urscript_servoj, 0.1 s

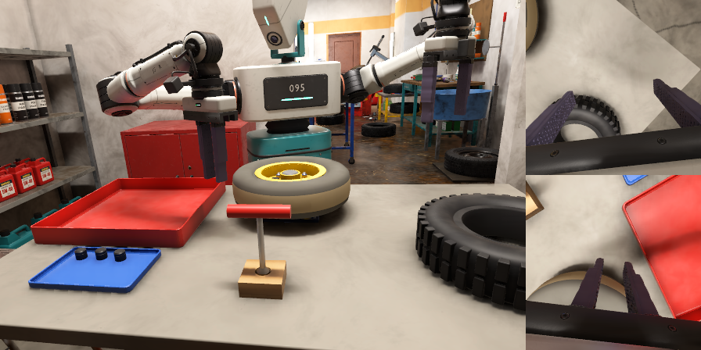R joints 99 58 -79 105 99 -106 -72, 434 -292 989, 0 -1 -100, -86 -51 0, 32. L joints 121 44 -97 87 -68 105 -114, 470 250 1078, 0 0 -100, -34 94 0, 128. Torso joints 304. Base. Camera 1153 -347 1197, -93 21 -29, 24 97 -6
servoj([1.7253, 1.0084, -1.3822, 1.8298, 1.7288, -1.8587, -1.2535]) # right
rq_move(190) # right
servoj([2.1196, 0.7610, -1.6995, 1.5264, -1.1840, 1.8383, -1.9984]) # left
rq_move(0) # left
set_torso([0.304])
set_base([0.000, 0.000, 0.0000])

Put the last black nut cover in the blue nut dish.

servoj([1.7303, 0.9067, -1.3629, 1.8912, 1.7734, -1.8510, -1.0199]) # right
set_base([0.000, 0.000, -0.0003])
